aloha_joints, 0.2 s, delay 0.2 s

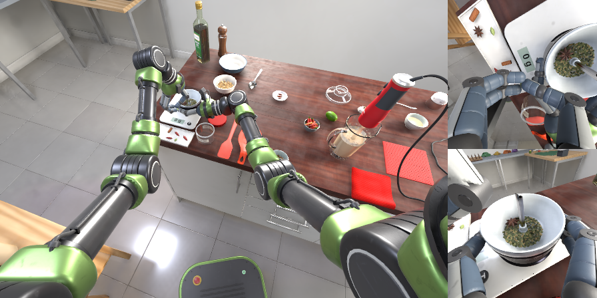R joints -6 36 56 73 -77 19, 788 36 59, 71 61 -35, 65 -76 0, 99, tips 0 -57 145, 12 59 146, -12 59 146. L joints -9 47 69 23 -93 137, 723 94 95, -7 12 -99, 54 -83 -14, 0, tips 0 7 128, 12 -4 129, -12 -8 131. Torso joints 633. Base. Head -9 56. Camera 107 -11 696, 55 -8 -83, -15 -99 0
[-0.151, 0.814, 1.204, 0.407, -1.614, 2.398, 0.00, 0.000, 0.007, 0.128, 0.012, -0.004, 0.129, -0.012, -0.008, 0.131, -0.113, 0.628, 0.984, 1.279, -1.346, 0.337, 0.78, 0.000, -0.057, 0.145, 0.012, 0.059, 0.146, -0.012, 0.059, 0.146, 0.633, 0.000, 0.000, 0.000, -0.149, 0.979]

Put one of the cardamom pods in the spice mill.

[-0.216, 0.979, 0.886, 0.386, -1.447, 2.393, 0.00, 0.000, 0.006, 0.128, 0.012, -0.004, 0.129, -0.012, -0.003, 0.128, -0.113, 0.627, 0.988, 1.279, -1.347, 0.339, 0.67, 0.000, -0.028, 0.144, 0.012, 0.035, 0.147, -0.012, 0.036, 0.147, 0.633, 0.000, 0.000, 0.000, -0.149, 0.979]
